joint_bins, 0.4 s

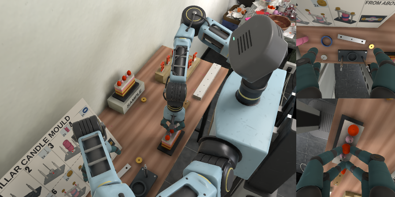R joints 106 18 -108 129 94 -71 91, 274 -10 99, 0 1 -100, 96 28 1, 10, tips 19 -12 130, 19 14 130, -19 5 130, -19 -4 130. L joints -21 121 25 119 -64 76 -55, 400 300 204, 0 0 -100, -6 -100 0, 112, tips 19 66 131, 19 -66 131, -19 -66 131, -19 66 131. Torso joints 684. Base. Camera 86 518 974, 31 -55 -78, -89 -46 -3

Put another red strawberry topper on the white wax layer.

130 129 131 130 131 126 128 23 128 104 141 128 163 152 128 159 153 128 97 153 129 128 128 129 128 128 128 255 128 128 128 128 128 128 128 128 128 128 128 128 128 128 128 128
